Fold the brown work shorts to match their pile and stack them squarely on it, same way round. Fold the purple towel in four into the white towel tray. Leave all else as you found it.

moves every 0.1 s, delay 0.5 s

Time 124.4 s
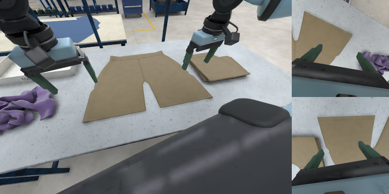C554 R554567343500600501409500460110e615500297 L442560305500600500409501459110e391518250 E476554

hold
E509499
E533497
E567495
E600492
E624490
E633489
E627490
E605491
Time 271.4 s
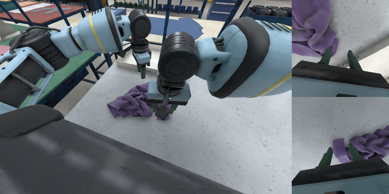C554 R517584296501600500401501512051e589526272 L493586350500600500464500593047e422540323 E520554

R500503501500501500497 L500504501
R499506502500501500495 L501508502500499500500
R498509503500501500500 L502512503500498500500
R498511504500502500497 L502513503500497500500
R498513503500502500500e497505502 L502514502500497500500
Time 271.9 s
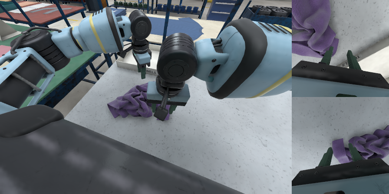C554 R517584296500600500401500512051e588526272 L493586350500600500464500593044e422541323 E520554

R498513502500502500500e497505502 L502514501500497500500
R498513502500502501500e499504501 L501513500500497500500
R499514502e500507501 L501512499
R499513502500501500500 L502510497
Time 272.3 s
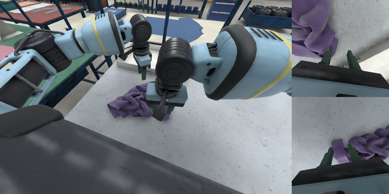C554 R516587297500600500401500514043e588527273 L494590351500600500462500593044e423542323 E520554

R499513501 L503510495
R500514501 L503510494
R500515500 L502509494
R500514500 L502508496
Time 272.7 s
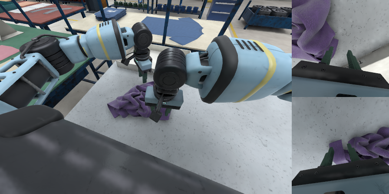C554 R515592298500600500401500517043e587529273 L494596352500600500458500591044e424545323 E520554

R499513500 L501508497
R500511500 L501506498
R500508500500500500497 L500504499
R500506500500500500508 L500504500
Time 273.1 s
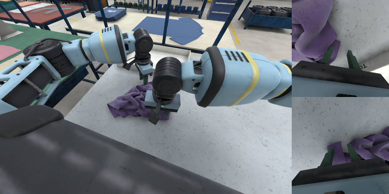C554 R515599298500600500402500518043e586533274 L495600350500600500458500591044e424547323 E520554

hold
hold
hold
hold
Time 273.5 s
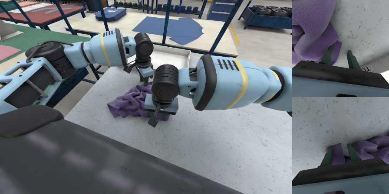C554 R515603298501600500402501518042e586536275 L496602349500600500458500591044e424549323 E520554

R500505500500500502496 L500504500500499500496
hold
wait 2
R499505500499500501496 L499504502500500501495
hold
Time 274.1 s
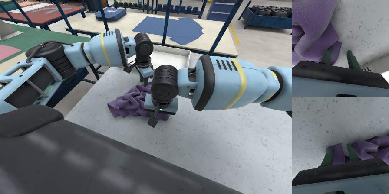C554 R515603299502600500402501518041e585536275 L496602349500600500458500591044e424549323 E520554

R499505500499499501497
L499504502501500500500
L499504502501500500496
hold
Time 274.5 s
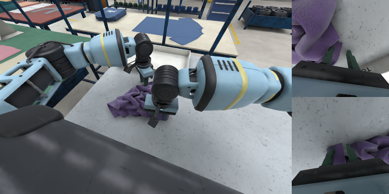C554 R515603299501600501402501518037e586536275 L496602349501600500458501591040e424549323 E520554

R499504500499500502494 L499504502500500501495
hold
R499505500500500501497
R499505500500500501500
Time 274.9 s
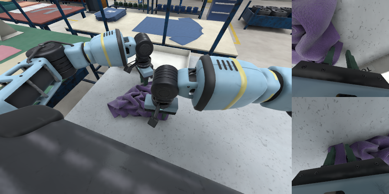C554 R515603299501600500402501518031e585536275 L496602349500600500458501591035e424549323 E520554

R499504500499500501497 L498504502501500500495
hold
hold
hold
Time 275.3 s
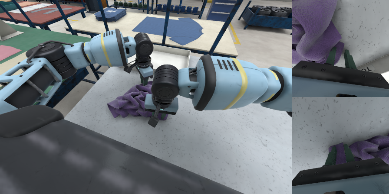C554 R515603299501600500402501518025e586536275 L496602349500600499458501591027e424549323 E520554

R499504500500500501496 L499504502500500501496
hold
L498504502500500501497
hold
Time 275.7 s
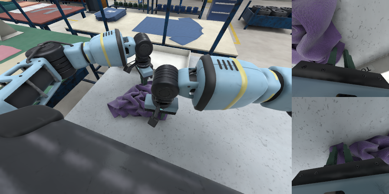C554 R515603299501600500402501518020e586536275 L496602349501600500458501591022e423549323 E520554

R500504500499499501496 L499504501501500501497
hold
R499504500499500501497
hold
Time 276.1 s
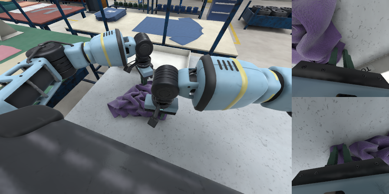C554 R515603299501600501402501518017e586536275 L496602349501600500458501591016e424549323 E520554

R500504500500500501497 L498504502500499500496
hold
R500504500499500500503
R500504500499500500500
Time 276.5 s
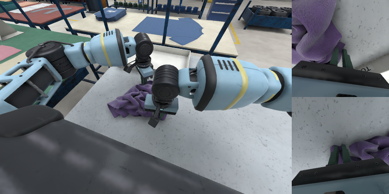C554 R515603298501600500402501518010e586536275 L496602349500600500458500591013e424549323 E520554

R500504500499500500497 L499504501500500501497
hold
L499504502500500501503
R500504500500500501504
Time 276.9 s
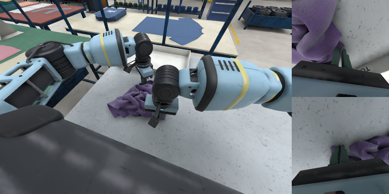C554 R515603298500600501402500518006e586536275 L496602349501600500458500591009e424549323 E520554

R500504500500500501495 L499504501500500500495
hold
hold
hold
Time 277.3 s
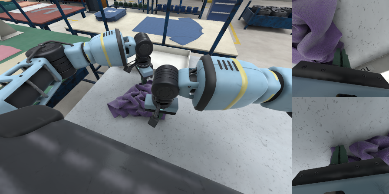C554 R515603298501600500402501518003e586536275 L496602349500600500458500591004e424549323 E520554

hold
hold
R501497500499498500500 L498498503
R503489499499496500500 L498490505500501501500e501490501
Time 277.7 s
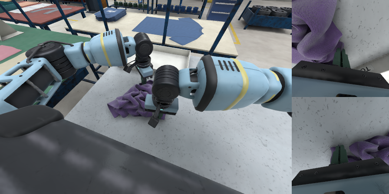C554 R515603298500600501402500518002e586536275 L496602349500600500458500591003e424549323 E520554

R506481499500494500500 L498481506
R507475498500493500500e508484495 L499475504500502500500
R507474497500492500500e507484495 L498475503
R508476497500492499500e507485495 L498477503500502500500
R509479498500491499500e507488496 L499480503501504500500
R510481498501489499500e507489494 L499481501502505500500
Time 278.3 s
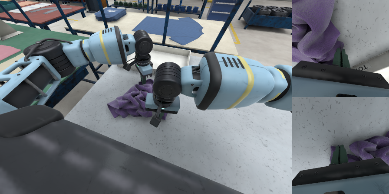C554 R516600298500600500401500514002e587535274 L495599350500600500459500591003e424547322 E520554

R511483499502487498500 L499482499503506499500
R512485500502486498500 L498485498502507500500
R513485502502487498500 L498486498503508500500
R514486503502487498500 L499487498503508500500
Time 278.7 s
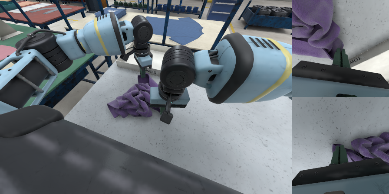C554 R519589297500600500400500503002e590529272 L494589352500600500461500592003e424542323 E520554

R514488504502486498500 L498487497503508499500
R515488505502486498500 L498487496503507499500
R515487505503487498500 L498487496503507500500
R515487505503487497500 L498488497502507500500
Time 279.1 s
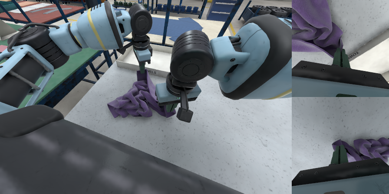C554 R524582297502600503401503484002e594525269 L494582351501600504470497595003e423539323 E520554

R515487506502487497500 L498488496502507500500
R514487507502487498500 L498487496503508499500
R513486506503487498500e508491491 L499485496504508499500
R513486506503487497500 L499485496504507500500
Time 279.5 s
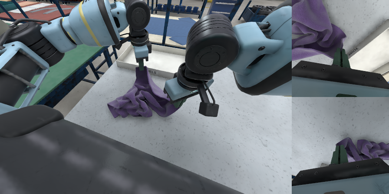C554 R531576298503600507407506464002e598522266 L493576350502600509481492598003e420536322 E520554

R512485506504488495500 L499485496505507500500
R512485508505489494500 L499485496507507500500
R512484508505489494500 L500484495507507500500
R513484508505489494500 L500484494507507500500e495489497
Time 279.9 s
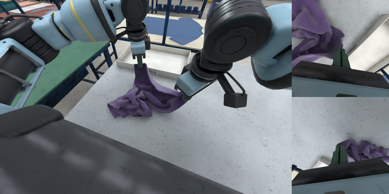C554 R537570301505599512416510447002e602520262 L492570348504599512492488599003e418534322 E520554

R513483509505489494500 L501484494507507500500
R512483510505489494500 L501484494507508500500
R512484510505489494500 L501484493507508500500
R512483510505488494500 L501483493507507500500
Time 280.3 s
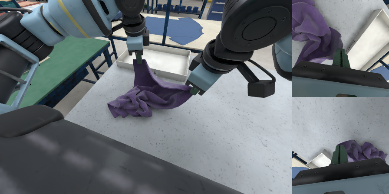C554 R542563304509598519428520434002e605516259 L492563346506598520502479598003e417531321 E520554

R512483511505488494500 L502483493507507500500
R512483512505489495500 L502483493507507500500
R512483512505489495500 L502483492507507500500
R511483512505489494500 L503483492507507500500
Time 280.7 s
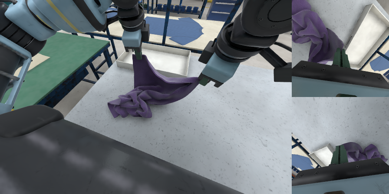C554 R548556308513595528442530425002e606513256 L492556344509595530513469594003e415527320 E520554

R508486510504491495500 L502486494506506500500
R506490507503494497500 L501491496504504500500
L501495498502502500500
hold
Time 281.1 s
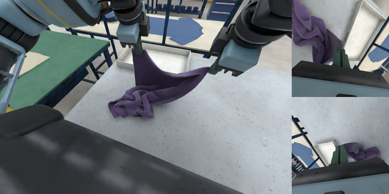C554 R553549313515591538458540419002e608511253 L493549341512592538523460589003e414524319 E520554

hold
R500500500
hold
R500498500 L500499500
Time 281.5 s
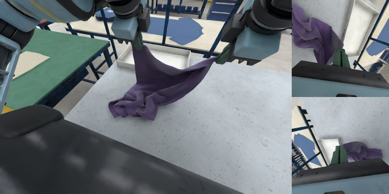C554 R557543316516588544471547417002e610510251 L494544338515588544529453584003e413521318 E520554

R500494500e500501502 L500494500e501500501
R500488499e500501504 L500487499501500500500e503498502
R500482500e499497505 L500482499e504494501
R500477500501499500500e498493504 L500478500e504490500
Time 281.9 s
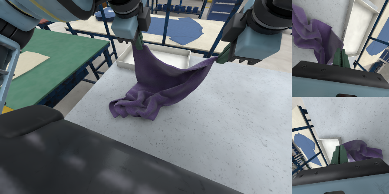C554 R557543316516588544471547417002e610510251 L494543338515588544529453583003e414521318 E520554

R499472500e497490503 L500473500501500500500e505487500
R499474500e497488502 L500475499e504485499
R500476499e496485501 L500476499e502484498
R500479499501500499500e498485499 L500478500e501483498
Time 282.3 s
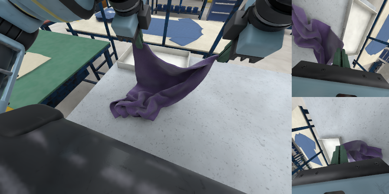C554 R557543317516588544471547417002e610513253 L494543339515588545529453583003e415523319 E520554

R500481500e497485499 L500481500e500484497
R500481500e497485498 L500481500e499484496
R500479500e497483498 L500479499501500499500e500483496
R499479499e496483497 L500479499e500483495
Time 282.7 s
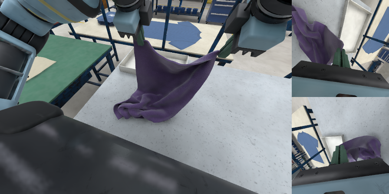C554 R558541320515588545471548417002e610519257 L495541341515588545529452583003e418527322 E520554

R499479499500500500500e496483496 L500480500e500482494
R500476500501500500500e496480495 L500476500501501500500e500478493
R500480500e496483495 L500479499e500481493
R500483499e495484494 L500482499e500483492
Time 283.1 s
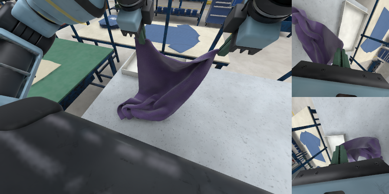C554 R559541323516587546472549417002e610522260 L496542345516588545529452583003e420529324 E520554

R499480499e494481492 L500480500e500480490
R499479500e492482492 L500480500e500480489
R500483501e491486492 L500483500e501483488
R501488502499500501500e491489490 L501488501499500500500e501486487
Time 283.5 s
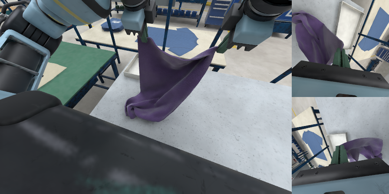C554 R561542328516587546471549418002e610524264 L498542350516587546529451582003e422531327 E520554

R501495502e491494491 L501495503e501491487
R501503502498500501500e493503497 L501504503499500501500e503501493
R500506502 L501506502499500501500e503505499
hold
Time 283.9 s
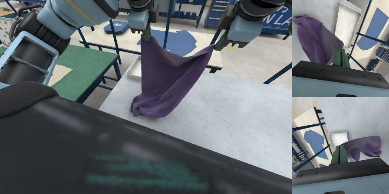C554 R564544336516587546472549418002e611527269 L501545358516587546529451582003e425534332 E520554

hold
hold
hold
hold
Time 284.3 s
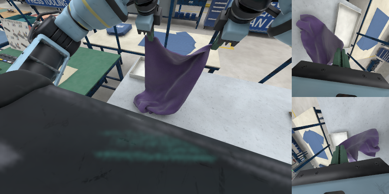C554 R568550346515589544471547417002e610531274 L505551368515588544529453583003e429537336 E520554

hold
hold
hold
hold
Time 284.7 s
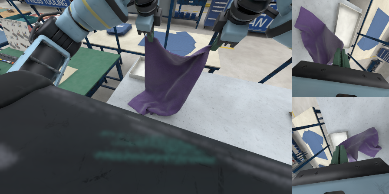C554 R567550345515588544471547417002e610532274 L505550367515588544529453583003e429538335 E520554

hold
hold
hold
hold
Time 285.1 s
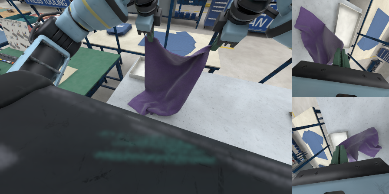C554 R567550345515588544471547417002e610532274 L505550367515588544529453583003e429537335 E520554

hold
R500499500
hold
hold
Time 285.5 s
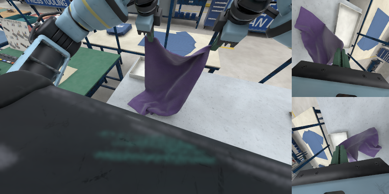C554 R567550345515588544471547417002e610532274 L505550367515588544529453583003e429537335 E520554

hold
hold
hold
hold
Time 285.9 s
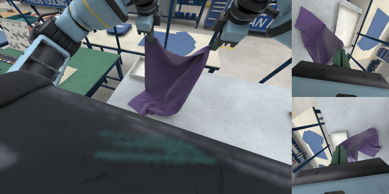C554 R567550345515588544471547417002e610532274 L505550367515588544529453583003e429537335 E520554

hold
hold
R500493499502500499500e502492497 L499493499502500499500e495493499
R501486497505500498500e504484493 L498486499505500498500e491485497
R501479495507500497500e505483491 L496479497508501497500e490484496
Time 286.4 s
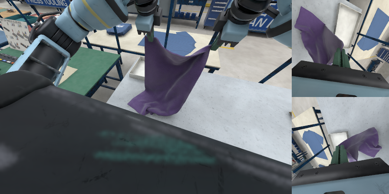C554 R567550345515588544471547417002e610532274 L505550367515588544529453583003e429537335 E520554

R501475494509500497500e505486492 L496475497509501497500
R501474495510500497500e504488493 L496474498509500497500
R502473496510500497500 L497473498510500496500
R502472497510500497500 L497471498511500496500
R501473497510500496500 L496473498510500497500
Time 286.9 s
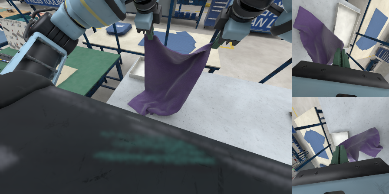C554 R567547345517587547471550418002e611529273 L504547367516587547528450582003e427534334 E520554

R500472497510500496500 L497472499510500497500
R501471497510500497500 L498472499510500496500
R501473498510500497500 L499473500510500496500
R501473499510500496500 L499473500509500497500
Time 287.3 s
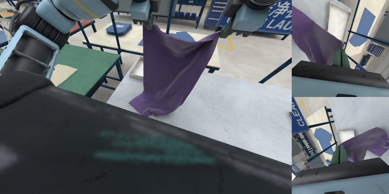C554 R568536343520578559474562426002e613523269 L503536366521578559526438574003e424530333 E520554

R501473500510500497500 L499472500509500497500
R501472499509500497500 L499472500509500496500
R502472499509500497500 L499473500509500496500
R501472499509500497500 L499473501509500497500
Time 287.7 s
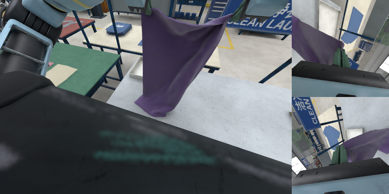C554 R568524342524568569478573436002e613519267 L501524365524568570522426564003e422526332 E520554

R501473499509500497500 L500473501509500497500
R500473500509500497500 L500472500510500497500
R500473500509500497500e499489494 L500472500510500497500e498489496
R500474500509500497500 L500474500509500497500
